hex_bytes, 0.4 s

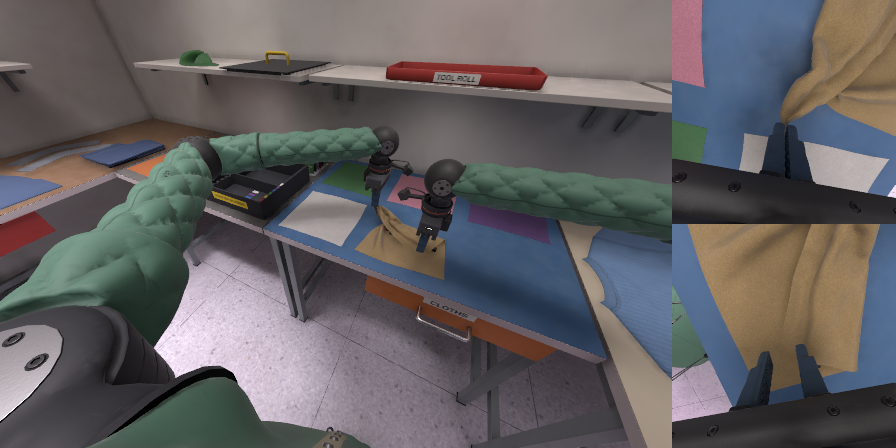R 243 461 444, 1 100 1, 45 -2 90, 28. L 133 450 632, 0 100 0, -45 0 -89, 2. Base. Camera 1271, 0 66 75, 100 0 0

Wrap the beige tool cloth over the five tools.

7B28147FB8297FA801B7D7FC8007FD800800800FFF800800800
